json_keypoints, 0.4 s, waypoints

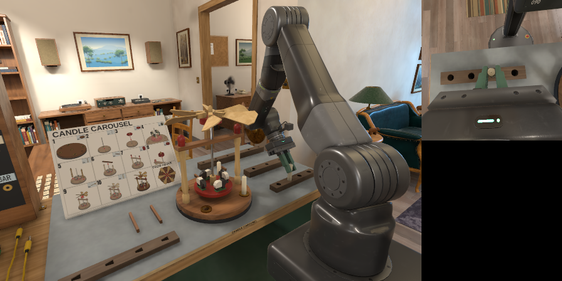R 387 -221 940, -59 -1 -81, -1 100 0, 15. Base. Camera -129 443 1319, 82 -49 -31, -53 -85 -4
{"arm": {"points": [457.9, -220.1, 1036.5, 387.5, -238.6, 939.6, 387.3, -203.2, 939.4]}, "base": [0.0, 0.0, 0.000]}

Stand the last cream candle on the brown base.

{"arm": {"points": [457.7, -220.5, 1050.7, 387.2, -231.3, 953.7, 387.0, -211.3, 953.6]}, "base": [0.1, 0.0, 0.000]}
